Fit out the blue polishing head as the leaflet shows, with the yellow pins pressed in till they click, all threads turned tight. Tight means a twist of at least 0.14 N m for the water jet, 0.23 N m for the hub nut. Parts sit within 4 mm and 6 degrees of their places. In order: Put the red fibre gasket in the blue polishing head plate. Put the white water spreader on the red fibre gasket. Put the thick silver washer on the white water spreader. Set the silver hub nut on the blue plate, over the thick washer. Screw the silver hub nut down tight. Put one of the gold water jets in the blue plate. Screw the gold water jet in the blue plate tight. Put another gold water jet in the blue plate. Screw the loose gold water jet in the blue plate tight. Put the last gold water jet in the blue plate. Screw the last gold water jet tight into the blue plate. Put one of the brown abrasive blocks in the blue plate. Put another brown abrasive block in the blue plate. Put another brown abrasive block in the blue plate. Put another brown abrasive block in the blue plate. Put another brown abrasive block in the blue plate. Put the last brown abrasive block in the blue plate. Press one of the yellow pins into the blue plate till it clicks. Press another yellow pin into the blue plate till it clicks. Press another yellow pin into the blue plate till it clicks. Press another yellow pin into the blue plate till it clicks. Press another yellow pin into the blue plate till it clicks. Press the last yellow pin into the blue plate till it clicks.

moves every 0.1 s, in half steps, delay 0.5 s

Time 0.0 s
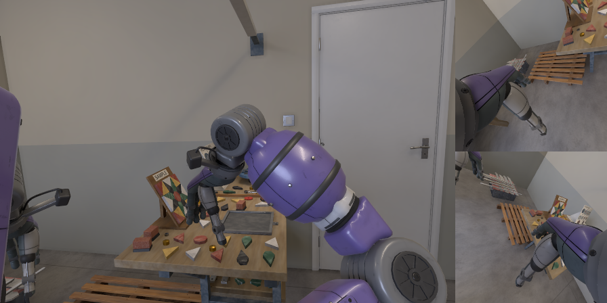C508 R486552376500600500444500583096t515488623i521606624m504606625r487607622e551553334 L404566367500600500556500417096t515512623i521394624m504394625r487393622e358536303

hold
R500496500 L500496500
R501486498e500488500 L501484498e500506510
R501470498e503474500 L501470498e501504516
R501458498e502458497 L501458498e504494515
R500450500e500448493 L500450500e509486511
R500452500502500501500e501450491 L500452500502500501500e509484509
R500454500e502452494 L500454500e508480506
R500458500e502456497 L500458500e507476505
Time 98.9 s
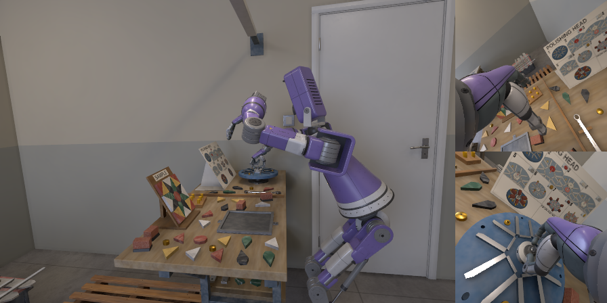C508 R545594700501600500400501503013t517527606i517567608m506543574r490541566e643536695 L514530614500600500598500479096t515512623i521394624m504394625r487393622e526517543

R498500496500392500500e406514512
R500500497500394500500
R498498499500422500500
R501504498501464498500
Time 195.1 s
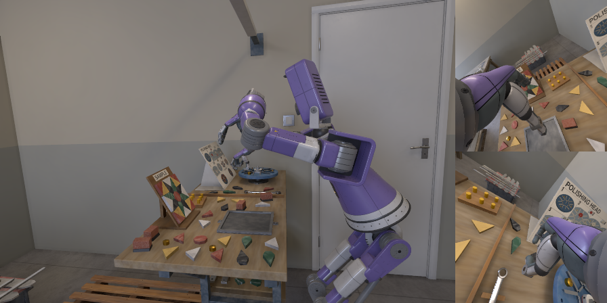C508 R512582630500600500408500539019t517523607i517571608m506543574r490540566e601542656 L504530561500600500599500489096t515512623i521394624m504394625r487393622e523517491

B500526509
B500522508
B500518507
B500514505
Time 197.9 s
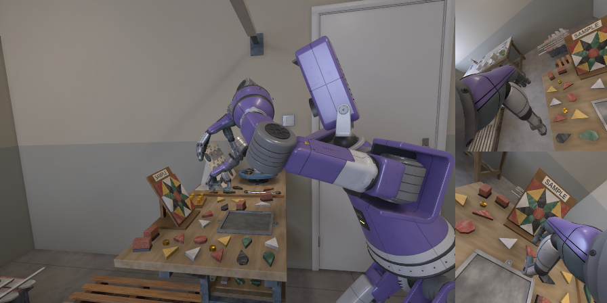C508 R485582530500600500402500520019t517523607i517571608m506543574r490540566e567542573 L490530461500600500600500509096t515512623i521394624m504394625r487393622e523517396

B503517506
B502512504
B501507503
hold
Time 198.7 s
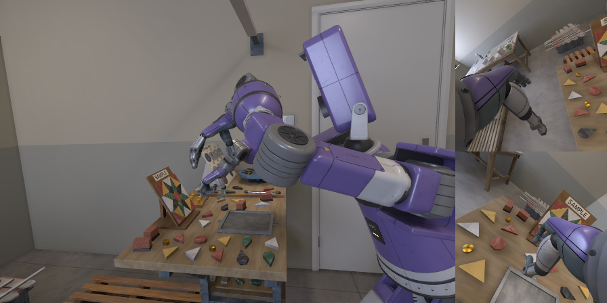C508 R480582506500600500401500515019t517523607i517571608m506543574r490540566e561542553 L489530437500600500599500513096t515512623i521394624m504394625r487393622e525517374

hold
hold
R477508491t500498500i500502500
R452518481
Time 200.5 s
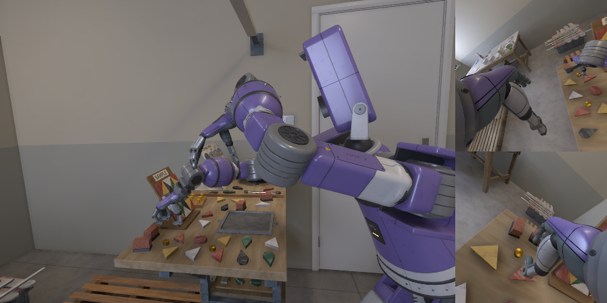C508 R436602488501600500402501518022t517521607i517573608m506543574r490540566e524558524 L489530437500600500599500514096t515512623i521394624m504394625r487393622e525517374

R497520500
R497542500
R497552500
R499544502
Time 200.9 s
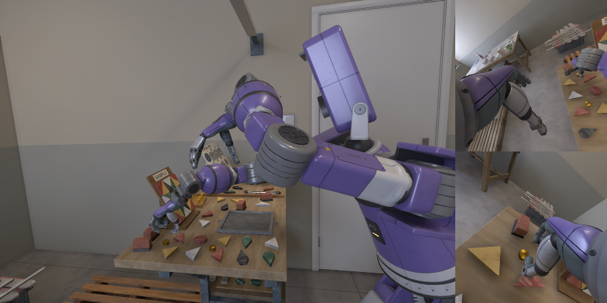C508 R436606488500600500402500518022t517521607i517573608m506543574r490540566e524560523 L489530437500600500599500514096t515512623i521394624m504394625r487393622e525517374

R500526500
hold
hold
hold
Rt500505500i500495500
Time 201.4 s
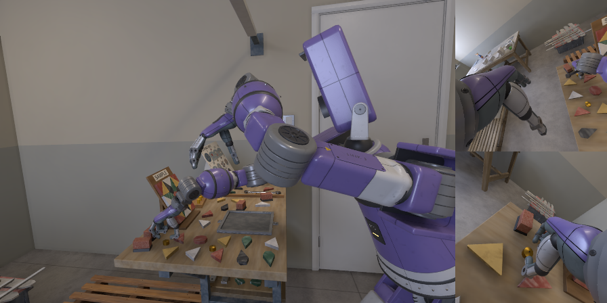C508 R435614488500600500402500518022t517521607i517573608m506543574r490540566e525563522 L489530437500600500599500514096t515512623i521394624m504394625r487393622e525517374

hold
Ri501495500
Rt500502500i501495500
Ri501495500
Rt500502500i500495500
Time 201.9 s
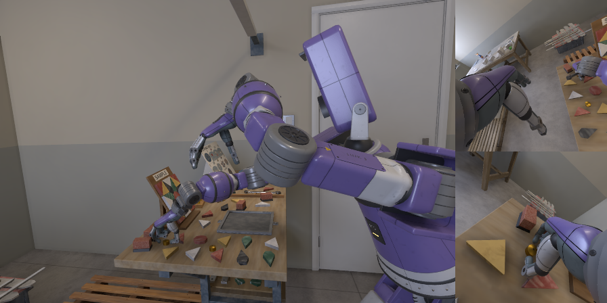C508 R435616488500600500402500518020t517522607i517571608m506543574r490540566e525564522 L489530437500600500599500514096t515512623i521394624m504394625r487393622e525517374

Ri500499500
Rt500501499i500498499m500500499
Rt501503498i501496498m500500497r500500498
Rt501505497i501494497r500500497
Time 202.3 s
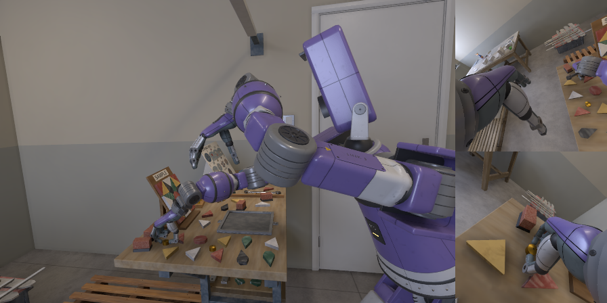C508 R435616488500600500402500518013t517526607i518565608m506543574r490540566e525564522 L489530437500600500599500514096t515512623i521394624m504394625r487393622e525517374

Rm500500497r500500497
Rt500506498i501492497m500500497r500500497
Rm500500497r500500497
Rm500500497r500500497
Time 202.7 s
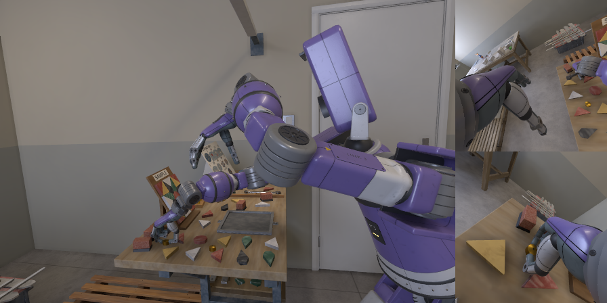C508 R435616488500600500402500518011t517527607i518563608m506543573r490540565e525564522 L489530437500600500599500514096t515512623i521394624m504394625r487393622e525517374

Rm500500497r500501497
R500498500
R500492500m500500497r500501498
R500476500
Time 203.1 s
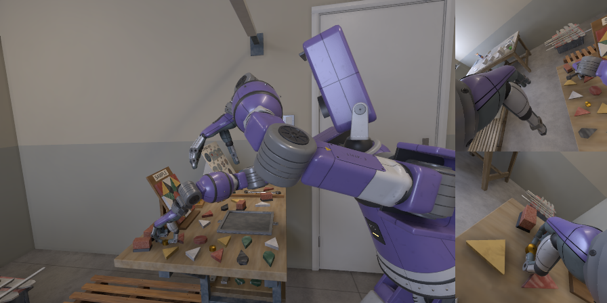C508 R435616488500600500402500518010t518528607i518563608m506543569r490540561e525564522 L489530437500600500599500514096t515512623i521394624m504394625r487393622e525517374

R500454500
R504432501m500501498r500501499
R510422502
R534420504e513464531
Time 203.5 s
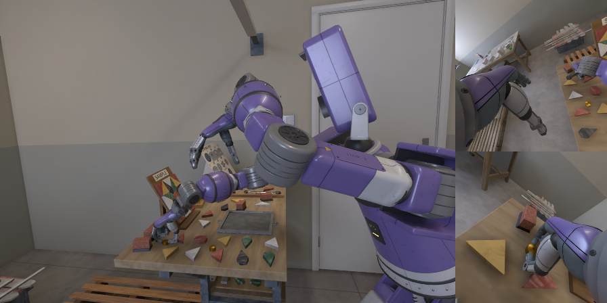C508 R435615488500600500402500518010t518529607i518563608m506543566r490541558e525564522 L489530437500600500599500514096t515512623i521394624m504394625r487393622e525517374

R571430503500498500500e534466553
R600442507500496500500
R616446509501496498500
R621450509500496497500
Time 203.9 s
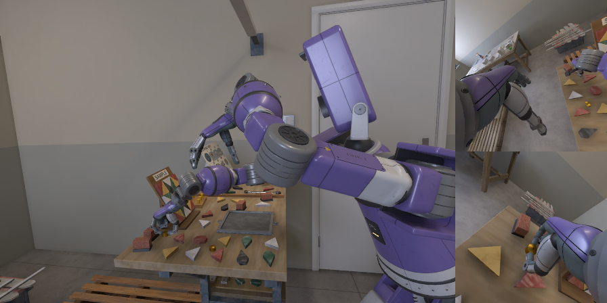C508 R436603488500600500402500519010t518529607i518563608m506544563r490542556e525559524 L489530437500600500599500514096t515512623i521394624m504394625r487393622e525517374

R619452508500496497500
R612454508500496497500
R603458507
R583468504500498497500
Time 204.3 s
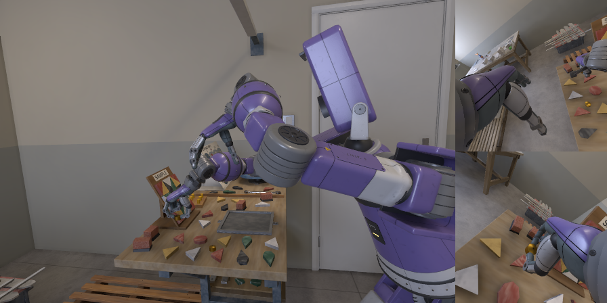C508 R454589489499600500401499517010t518529607i518563608m506544563r490543556e534553536 L489530437500600500599500514096t515512623i521394624m504394625r487393622e525517374

R558476504500498497500
R535486503
R516494502
hold
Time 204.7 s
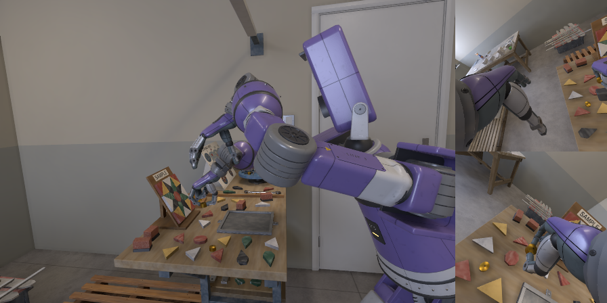C508 R478580491499600500401499514010t518529607i518563608m506544563r490543556e548547547 L489530437500600500599500514096t515512623i521394624m504394625r487393622e525517374

hold
hold
B500499500
B499497500
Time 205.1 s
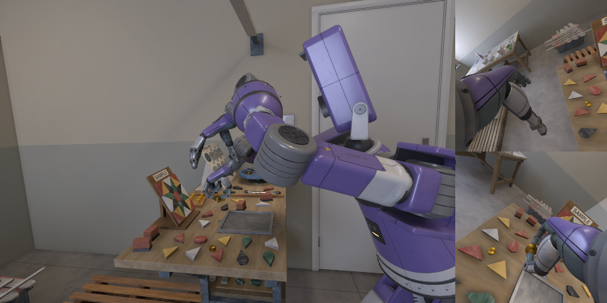C508 R486576492500600500401500513010t518529607i518563608m506544563r490543556e553545550 L489530437500600500599500514096t515512623i521394624m504394625r487393622e525517374

Rt499505497m500501500r500501499 B498495500
B497493500
B497491500
B496489500
B495487500
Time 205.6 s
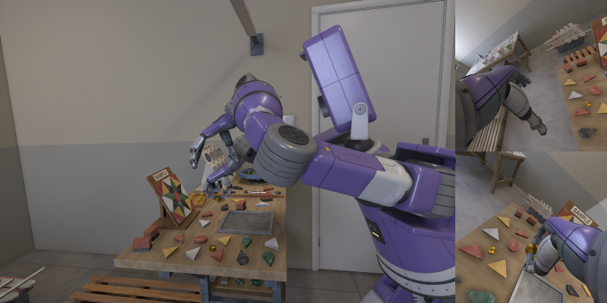C508 R486576492500600500401500513010t518529607i518563608m506544563r490543556e553545550 L489530437500600500599500514096t515512623i521394624m504394625r487393622e525517375

B495486500
B494484500
B493482500
B493480501
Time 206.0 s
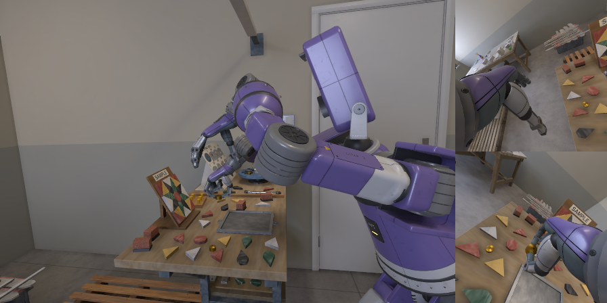C508 R487576495500600500401500513011t517529607i518563608m506545563r490543555e554545554 L490530441500600500599500514096t515512623i521394624m504394625r487393622e526517379

B492478501
B491476500
B491474500
B490473500
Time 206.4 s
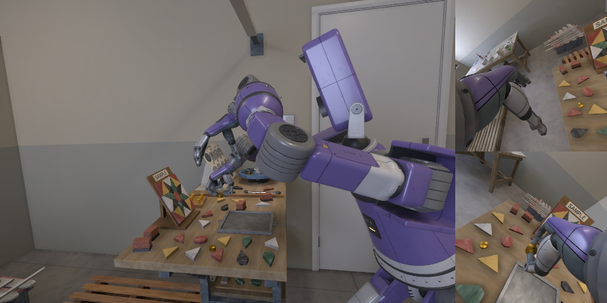C508 R488576502500600500401500513011t517529607i518563608m506545563r490543555e555545561 L491530447500600500599500514096t515512623i521394624m504394625r487393622e527517385

B490472500
B489471500
B489469501
B488467501
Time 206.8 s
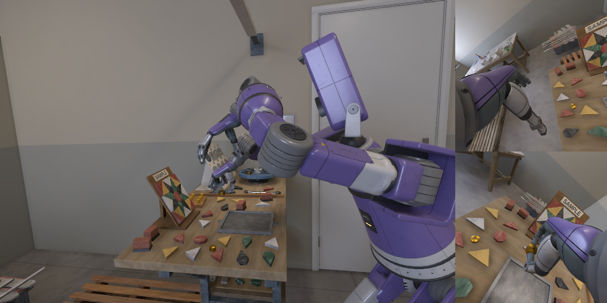C508 R491576512500600500401500513011t517529607i518563608m506545563r490543555e557545571 L494530457500600500599500514096t515512623i521394624m504394625r487393622e529517396

B488466500
B487465500
B486464500
B486463500
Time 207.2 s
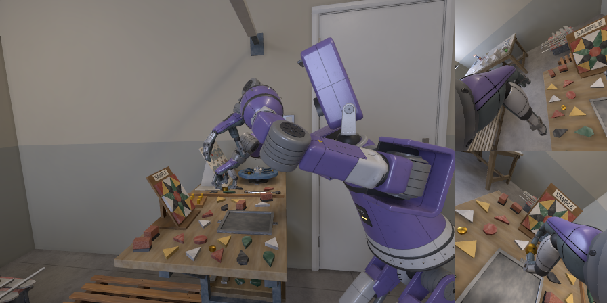C508 R493576524500600500401500513011t517529607i518563608m506545563r490543555e560545584 L496530469500600500599500514096t515512623i521394624m504394625r487393622e532517408

B486462500
B486461501
B486460501
B486460500
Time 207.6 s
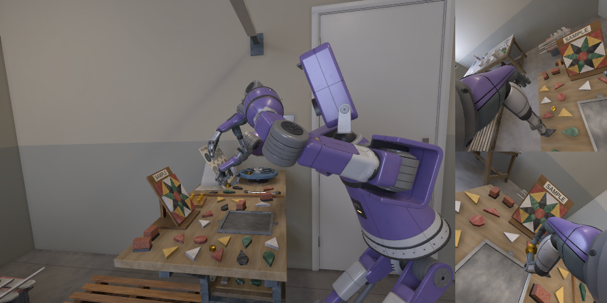C508 R496576539500600500401500513011t517529607i518563608m506545563r490543555e563545599 L499530484500600500599500514096t515512623i521394624m504394625r487393622e536517424

B485459500
B484459501
B484459501
B485458500
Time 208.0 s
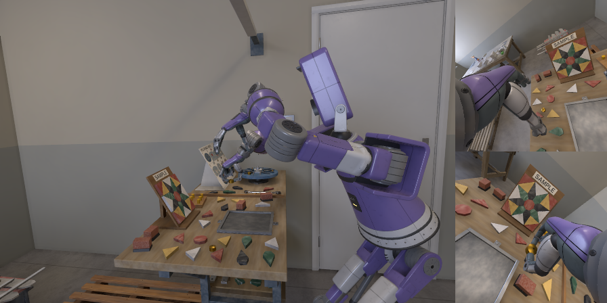C508 R500576556500600500401500513011t517529607i518563608m506545563r490543555e566545616 L503530501500600500599500514096t515512623i521394624m504394625r487393622e539517440

B485457500
B485458500
B484458501
B485458501
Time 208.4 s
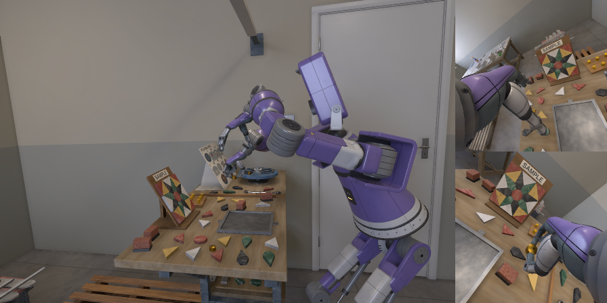C508 R504576574500600500401500513011t517529607i518563608m506545563r490543555e570545634 L507530519500600500599500514096t515512623i521394624m504394625r487393622e543517458

B485458501
B485459500
B484459500
B485459500
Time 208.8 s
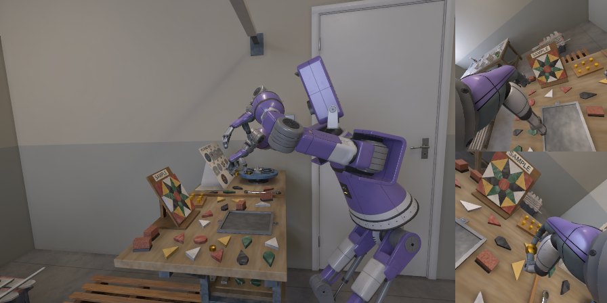C508 R508577592500600500401500513011t517529607i518563608m506545563r490543555e574545653 L511530538500600500599500514096t515512623i521394624m504394625r487393622e547517477

B485459500
B485459500
B485460501
B487463501
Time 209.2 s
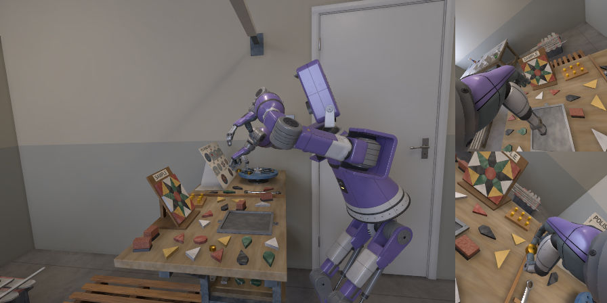C508 R511577610500600500401500513011t517529607i518563608m506545563r490543555e578545671 L515530555500600500599500514096t515512623i521394624m504394625r487393622e551517495

B487463500
B487464500
B487466500
B488467501
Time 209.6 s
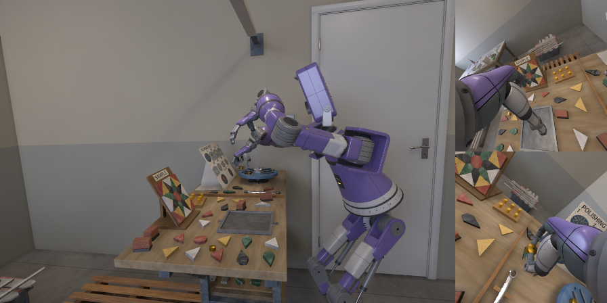C508 R515577628500600500401500513011t517529607i518563608m506545563r490543555e582545688 L519530573500600500599500514096t515512623i521394624m504394625r487393622e555517513

B488468500
B488469500
B489470500
B490471501
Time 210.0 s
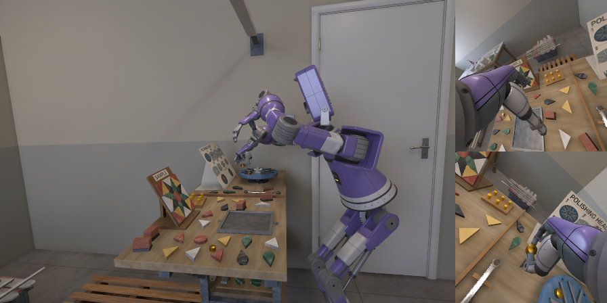C508 R518577644500600500401500512011t517529607i518563608m506545563r490543555e585545704 L522530589500600500599500515096t515512623i521394624m504394625r487393622e558517528

B491473501
B491476500
B491477500
B492479500
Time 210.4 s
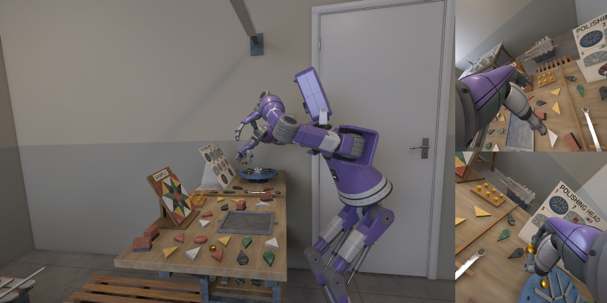C508 R521576658500600500401500512011t517529607i518563608m506545563r490543555e588545718 L525530603500600500599500515096t515512623i521394624m504394625r487393622e561517542

B493480500
B493482500
B494483500
B495485500
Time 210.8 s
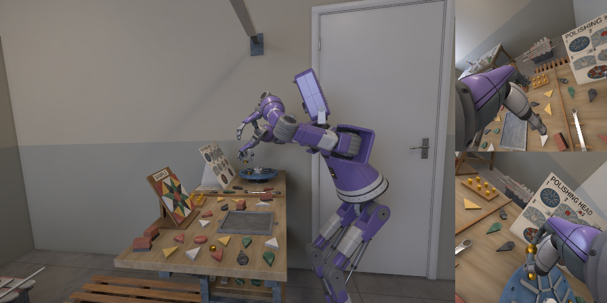C508 R524577669500600500401500512011t517529607i518563608m506545563r490543555e590545729 L527530614500600500599500515096t515512623i521394624m504394625r487393622e564517553

B496488500
B496490500
B497492500
Rt500504498i502491495 B497493500
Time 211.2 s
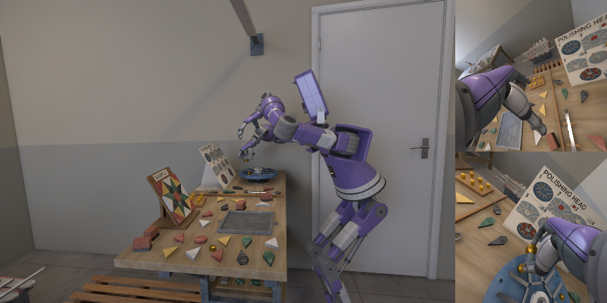C508 R525577678500600500401500512011t517529607i518563608m506545563r490543555e591545737 L529530623500600500599500515096t515512623i521394624m504394625r487393622e565517561

B498495500
hold
hold
hold
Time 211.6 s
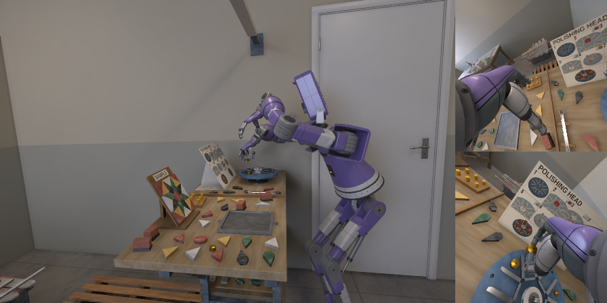C508 R526576683500600500401500512011t517529607i518563608m506545563r490543555e592545742 L530530628500600500599500515096t515512623i521394624m504394625r487393622e566517566

R503500510500482500500
R507502522500460500500
R510504534500440500500
R512506538500430500500
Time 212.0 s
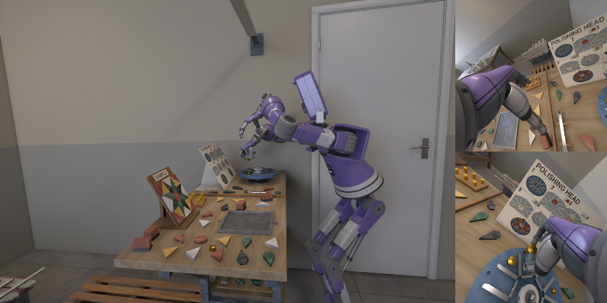C508 R527576685500600500401500512011t517529607i518563608m506545563r490543555e593545743 L531530630500600500599500515096t515512623i521394624m504394625r487393622e567517567

R513506541498424499500
R510504541498422499500
R510504541499424502500
R510504541499424502500
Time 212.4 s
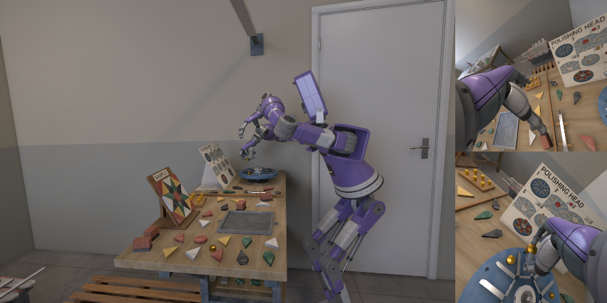C508 R528577687500600500400500494011t517529607i518563608m506545563r490543555e602541747 L530530630500600500599500515096t515512623i521394624m504394625r487393622e567517567

R510506541499422502500
R511506540500422500500
R512506538500422500500
R512504538500422500500
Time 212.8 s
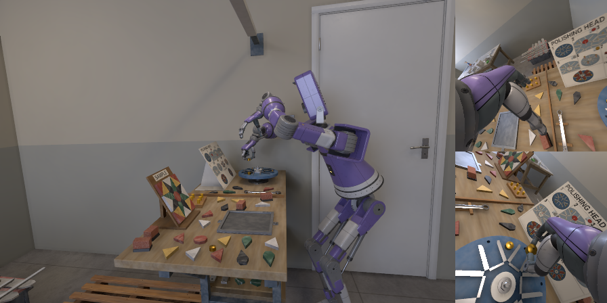C508 R530578695501600500418501443011t517529607i518563608m506545563r490543555e612537750 L530530630500600500599500515096t515512623i521394624m504394625r487393622e567517567

R511504540500422500500
R511504540503422500500
R511506540503422500500e442518479
R512506538503426500500
